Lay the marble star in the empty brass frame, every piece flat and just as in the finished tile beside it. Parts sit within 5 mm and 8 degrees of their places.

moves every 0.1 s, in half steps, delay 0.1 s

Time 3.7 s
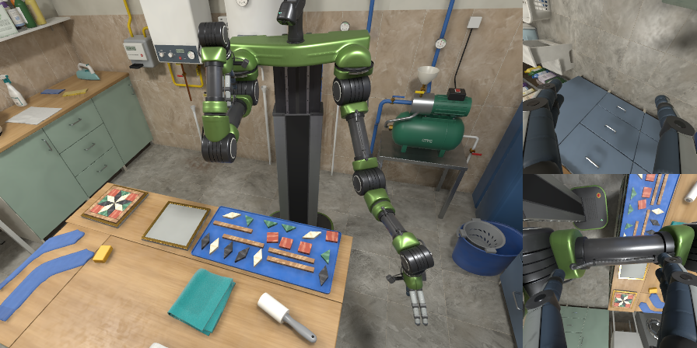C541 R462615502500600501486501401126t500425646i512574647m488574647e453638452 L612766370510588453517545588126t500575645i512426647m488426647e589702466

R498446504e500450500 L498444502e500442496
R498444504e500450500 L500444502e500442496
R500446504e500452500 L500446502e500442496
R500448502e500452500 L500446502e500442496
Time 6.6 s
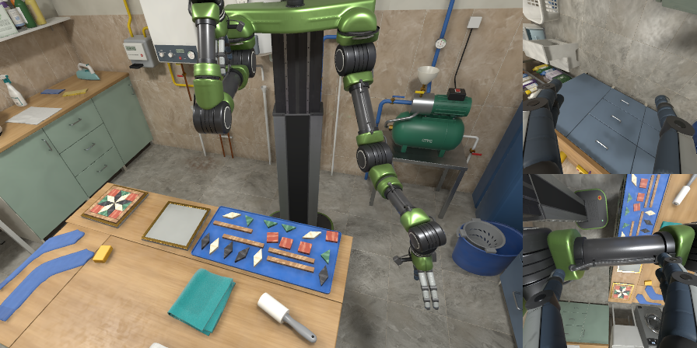C541 R462589502500600501486501401126t500425646i512574647m488574647e453611452 L612740370510588453517545588126t500575645i512426647m488426647e589673466

R496484470536498492500t500512500i500488500m500488500 L523494517494496498500
R497480454547496485500t500511499i500489499m500489499 L532494522492494499500
R502478436558488472500t500510499i500490499m500490499 L540492529488492497500
R509480421563482460500t500511500i500489500m500489500 L546492535488490497500
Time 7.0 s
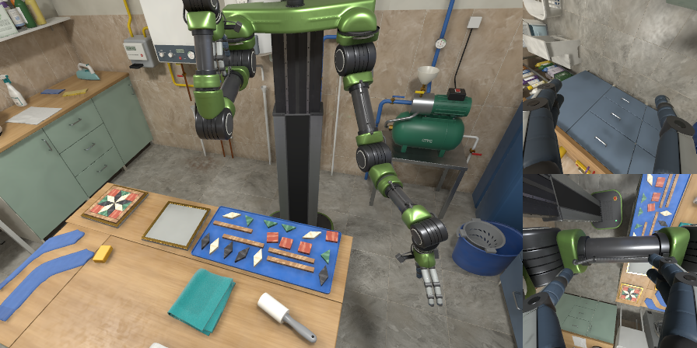C541 R462586497506598521488521403104t500439646i512560647m488560647e453618452 L616739372511586450515548587126t500575645i512426647m488426647e590676469

R514486411565480448500t500512500i500488500m500488500 L549488541488490497500
R518492409564482442500t500513499i500487498m500487498 L549488543488490497500
R523486418564488440500t500512495i500488494m500488494 L549488545488488497500
R526474432568492443500t500512488i500487487m500487487 L547488547488488497500
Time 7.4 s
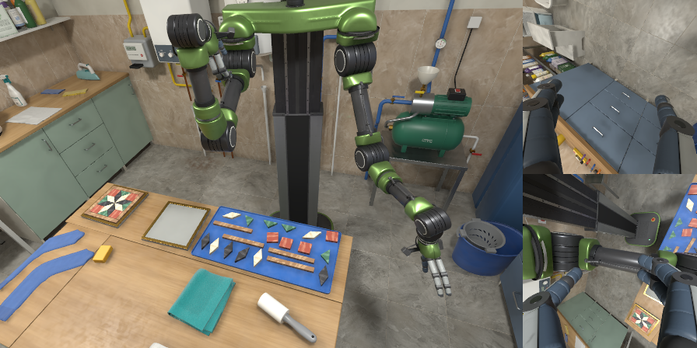C541 R465583481530574560513559421070t500455644i512543644m488543644e454634456 L625737379516582445510554583126t500575645i512426647m488426647e592683479

R530460440571496445500t500512485i500488486m500488486 L545486547490488497500
R532450440573498449500t500511489i500489490m500489490 L543486549490490497500
R533446430575504451500t500511494i500490495m500490495 L543486549492490497500
R537446417577508453500t500511498i500490499m500490499 L541486551492490497500
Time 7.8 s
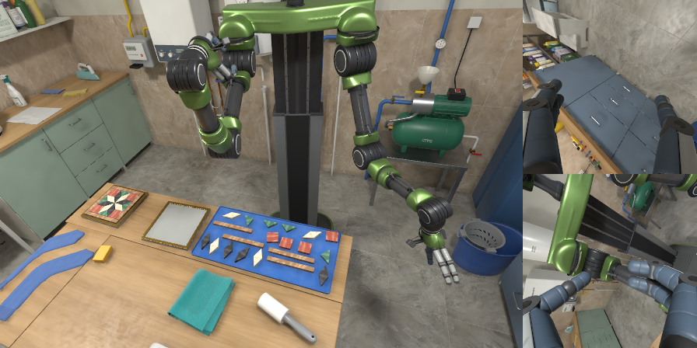C541 R470576472544538581533578446044t500468630i512529631m488529631e456642459 L632736385521578441506559581126t500575645i512426647m488426647e593686485

R538450403577514457500t500511500i500495500m500495500 L541486551492488497500
R539454391579518459500t500505500i500495500m500495500 L540486551492488497500
R540462379580524463500t500502500i500498500m500498500 L540486551492488497500
R543472369580526467500t500504498i500495499m500495499 L538486554492488497500
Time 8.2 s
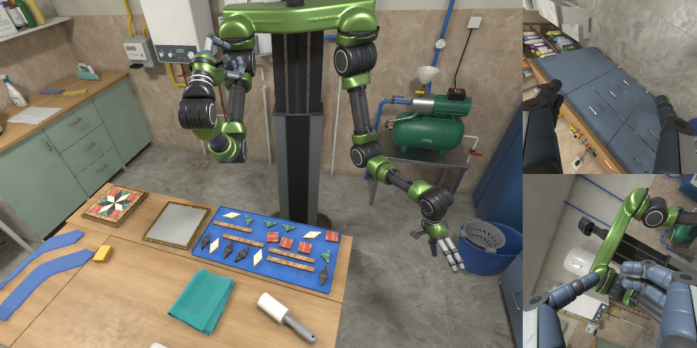C541 R477566456554488584550584480026t500479630i512522631m488522631e461650463 L639734393526575439502562578126t500575645i512426647m488426647e593690493

R545484361578530473500t500502500i500497500m500497500 L536486554494488496500
R547496357577532477500t500505498i500497499m500497499 L534486556494490496500
R549508356575534481500t500499500i500500501m500500501 L534486556494490496500
R551520358573536485500t500499500i500499500m500499500 L532486556494490496500
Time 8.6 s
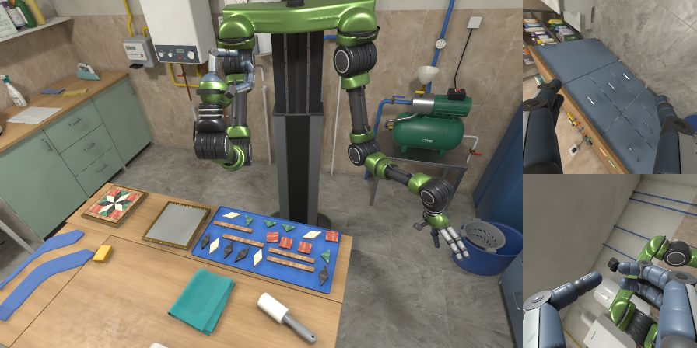C541 R485563429561443555563577509019t500482628i512518630m488518630e466660469 L646731403531572438498566575126t500575645i512426647m488426647e592693502

R555534362572538491500t500499501 L532488558494488496500
R553546366568538497500 L530486558496488496500
R552560372566536502500t500500501 L530488560496488496500
R550572378563534506500 L528488558496488498500
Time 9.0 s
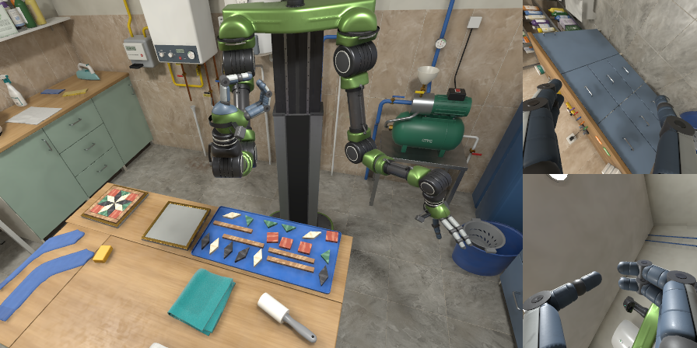C541 R494568407566427520569569523020t500481629i512518630m488518630e469666473 L651730411536570438495568573126t500575645i512426647m488426647e591695507

R548584385561534510500 L526490560496488498500
R549594391559532512500 L524490561496488498500
R545602399557532516500 L522490563496488496500
R544610407555530518500 L522490563498488496500
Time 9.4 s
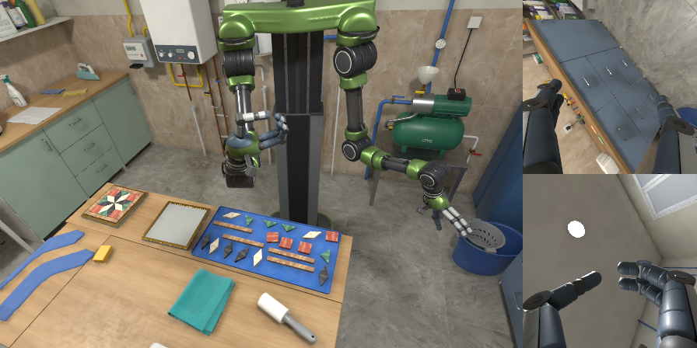C541 R503585384570432478571562534020t500481630i512518630m488518630e473672480 L656728422541568439491570571126t500575645i512426647m488426647e588696514

R543620417555528520500 L520492563498486498500
R539626425554526522500 L520494563498486498500
R538634433552524525500 L518496563498488498500
R536638443550522527500 L516496565498488498500
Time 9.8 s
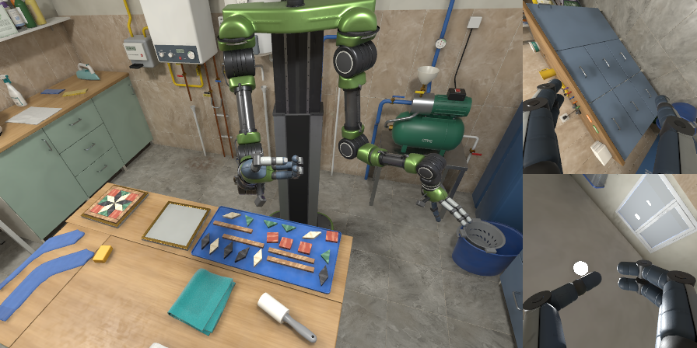C541 R510603371572449453569560541020t500481630i512518630m488518630e474676484 L659727431546567441487571570126t500575645i512426647m488426647e586697518

R533642452550520529500 L514496565500488500500
R532646462550518529500 L512498565500486500500
R528648472548518531500 L512500565500486500500
R525650480548516531500 L510502565500486500500
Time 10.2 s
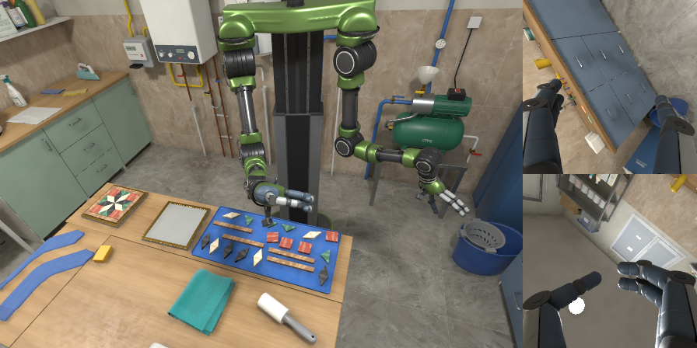C541 R516627363571477434565558550020t500481630i512518630m488518630e476679489 L662727441550566444482571568126t500575645i512426647m488426647e583698524

R521652491546514533500 L510502565500488500500
R520654501546512535500 L508504566502488500500
R517656511547510537500 L506504566502486500500
R515654521547508537500 L504506566502486500500
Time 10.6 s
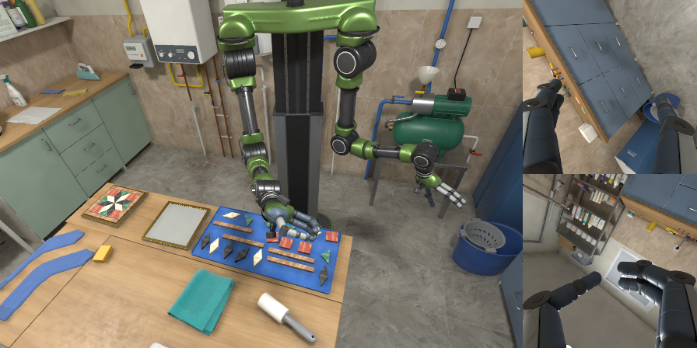C541 R519654360567508426559555560020t500481630i512518630m488518630e478683493 L664728452554567448477571567126t500575645i512426647m488426647e579698528

R510652529547506537500 L504506566502486502500
R507650538545506537500 L502508566502486502500
R501648548545504537500 L502508566502486502500
R500646556545502539500 L500510566502486502500
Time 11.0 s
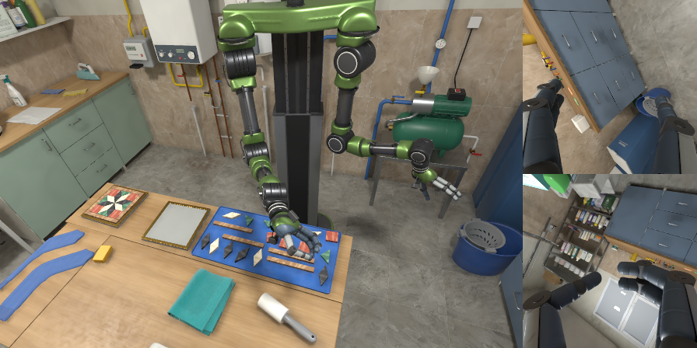C541 R521683366558544432549548573020t500481630i512518630m488518630e479686500 L665729464557568454470569566126t500575645i512426647m488426647e574698533

R494642565547500539500 L500508566502486502500
R493638573547498541500 L498508566502484502500
R489634581547496541500 L498510564502484504500
R484628589547496541500 L498510564502484504500
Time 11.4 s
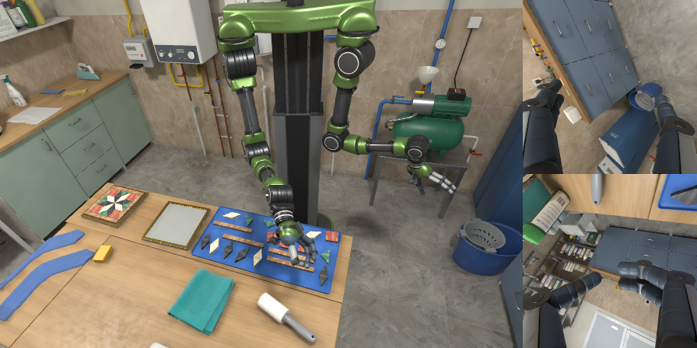C541 R520705376547569445540539583020t500481630i512518630m488518630e480688503 L665731473560569459465569564126t500575645i512426647m488426647e570697535

R480622596547494541500 L498510564502484504500
R477616604547492541500 L498508566502484502500
R473608610547490541500 L498508566502482502500
R470600616549490543500 L502506566502482502500
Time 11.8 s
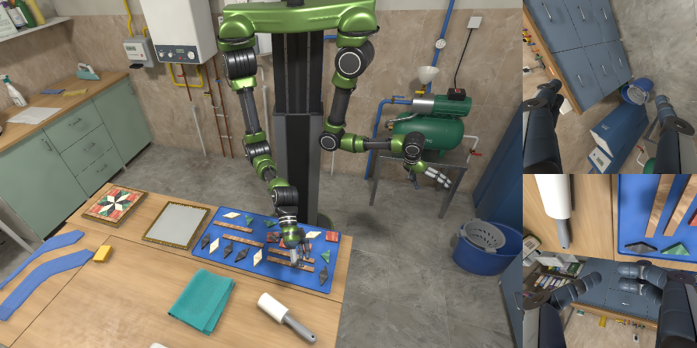C541 R516725392529590467529524592020t500481630i512518630m488518630e480690508 L665733484562571465458567561126t500575645i512426647m488426647e566697536

R471580612547488543500 L504504560500484502500
R475560604545486541500 L504502554500486502500
R487536579532486532500 L505500540500488500500
R500518554522488523500 L504500530500490500500
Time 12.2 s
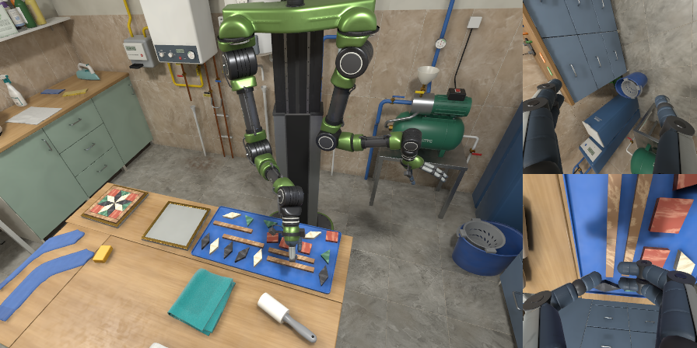C541 R512739410508599493519505598020t500481630i512518630m488518630e481692512 L666734493564571471452566557126t500575645i512426647m488426647e562696536

R506506530511492513500 L503500518
hold
R500498506
hold
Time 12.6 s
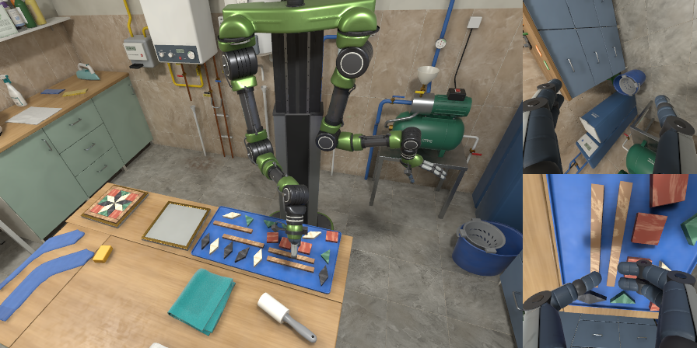C541 R512740416500600500515500599020t500481630i512518630m488518630e482692513 L666734496565571473450566556126t500575645i512426647m488426647e561696536

hold
hold
L498498502
L498496504
R498498504
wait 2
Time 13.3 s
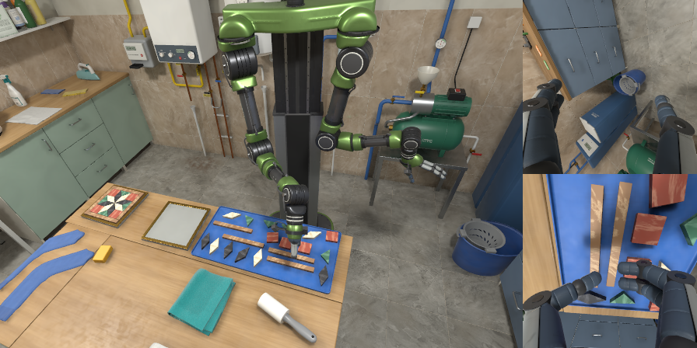C541 R512740416500600500515500599020t500481630i512518630m488518630e482692513 L666733496565571473450566556126t500575645i512426647m488426647e561696536

R500498502
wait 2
B501504495
B503515481
B506529463
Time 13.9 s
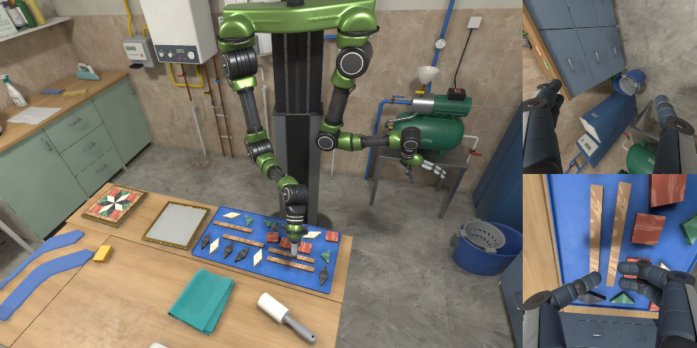C541 R512740416500600500515500599020t500481630i512518630m488518630e482692513 L666733496565571473450566556126t500575645i512426647m488426647e562696536

B509540449
B510543446
B509538453
B505525468
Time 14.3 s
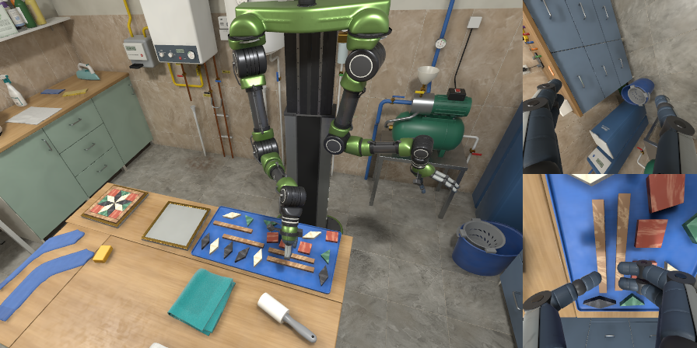C541 R508740413500600500529500596020t500481630i512518630m488518630e493692513 L672734469560571464459566563126t500575645i512426647m488426647e575696523

hold
hold
hold
hold
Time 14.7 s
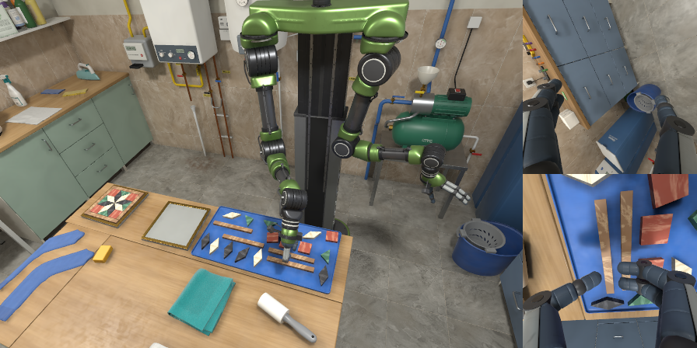C541 R505740413500600500533500594020t500481630i512518630m488518630e494692514 L672733462559571462461566564126t500575645i512426647m488426647e576696522

R508500497
hold
hold
hold
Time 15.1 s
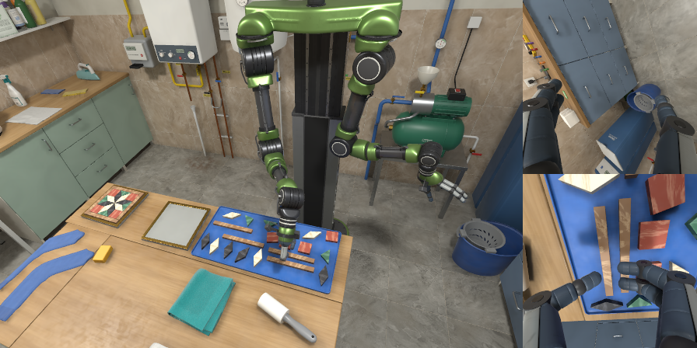C541 R505740413500600500533500594020t500481630i512518630m488518630e494692514 L672733462559571462461566564126t500575645i512426647m488426647e577696521

hold
hold
hold
hold
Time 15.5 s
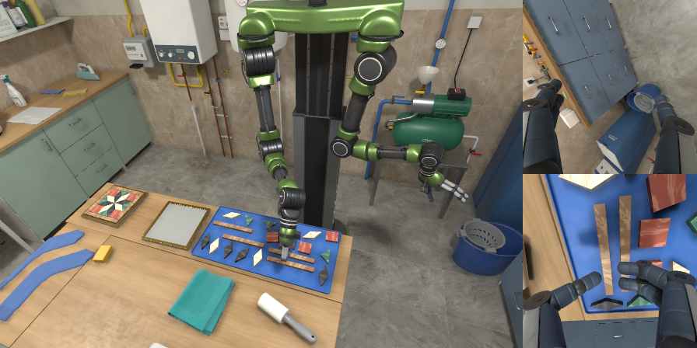C541 R505740413500600500533500594020t500481630i512518630m488518630e495692514 L672733463559571461461566564126t500575645i512426647m488426647e577696521

hold
hold
hold
hold
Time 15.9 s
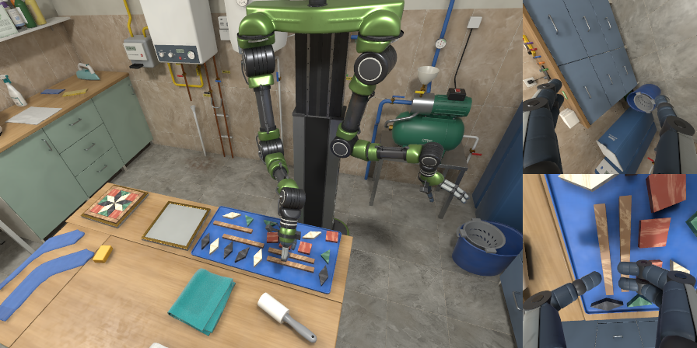C541 R506740412500600500533500594020t500481630i512518630m488518630e495692514 L673734462558571462461566564126t500575645i512426647m488426647e577696521

hold
hold
R496508502
R492522501
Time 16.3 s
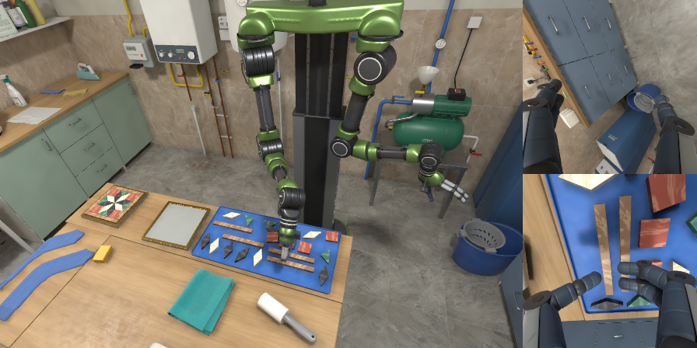C541 R506740413500600500533500594020t500481630i512518630m488518630e495692514 L672733462559571461461566564126t500575645i512426647m488426647e577696521

R484542501
R480556499500502500500
R480554499
R484544501
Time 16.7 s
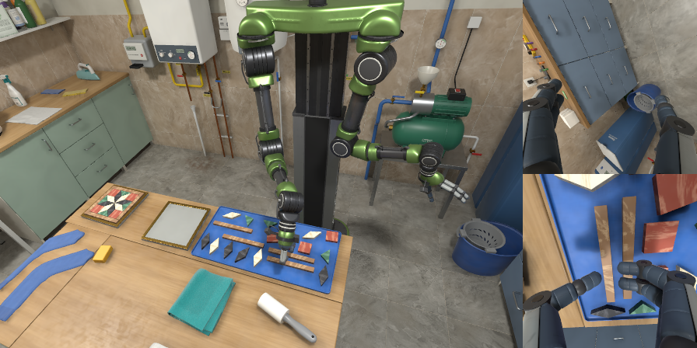C541 R503747412500600500533499594020t500481630i512518630m488518630e494692514 L672733462559571461461566564126t500575645i512426647m488426647e577696521

R492532501
R496524502
hold
hold
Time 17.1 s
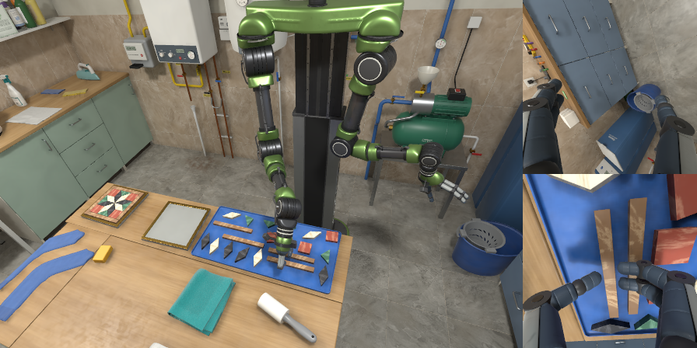C541 R502752412500600500534500594020t500481630i512518630m488518630e494692514 L672733462559571462461566564126t500575645i512426647m488426647e577696521

hold
R500500502
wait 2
R516500495
R529502490
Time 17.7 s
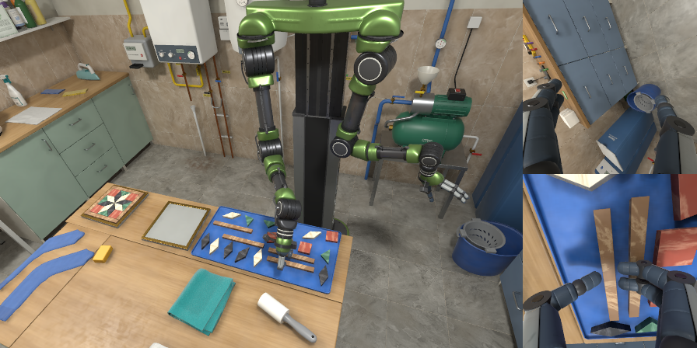C541 R502753412500600500534500594020t500481630i512518630m488518630e494692513 L672733462559571462461566564126t500575645i512426647m488426647e577696521

R529510490
R518516497
R506514502
hold
